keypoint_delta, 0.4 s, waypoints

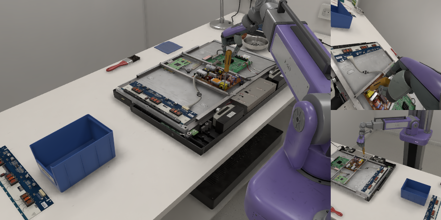R 247 544 1116, -1 100 1, -90 -1 44, 2, tips 16 30 122, 16 62 122, 7 32 70, -8 29 64, -17 31 57. Camera 1596, -1 59 80, 100 2 0

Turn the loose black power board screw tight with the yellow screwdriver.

R501500502496499500504499497t504533484i506470488m500500501r500500499l501500500
